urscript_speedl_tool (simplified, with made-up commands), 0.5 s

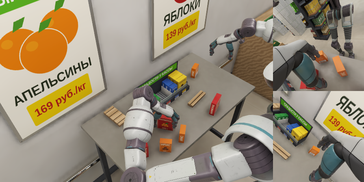R 493 1066 1377, 0 100 0, -85 0 53, 97, tips 21 -1 153, 34 117 155, 9 117 155. L 96 1188 921, -2 100 -2, -100 -2 -2, 86, tips 21 -5 153, 34 -111 155, 9 -111 155. Base. Camera 1338, -4 70 71, 100 5 0

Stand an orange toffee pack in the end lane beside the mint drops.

right: speedl(in_tool([0.000, 0.000, 0.000, 0.00, 0.00, 0.00]), a=5)
right: rq_move(47)
right: set_thumb([0.000, 0.000, 0.000])
right: set_index([0.000, 0.000, 0.000])
right: set_middle([0.000, 0.000, 0.000])
left: speedl(in_tool([0.115, -0.016, 0.057, 0.02, -0.07, 0.30]), a=5)
left: rq_move(71)
left: set_thumb([0.000, 0.000, 0.000])
left: set_index([0.000, 0.000, 0.000])
left: set_middle([0.000, 0.000, 0.000])
set_base([0.000, 0.000, 0.000])
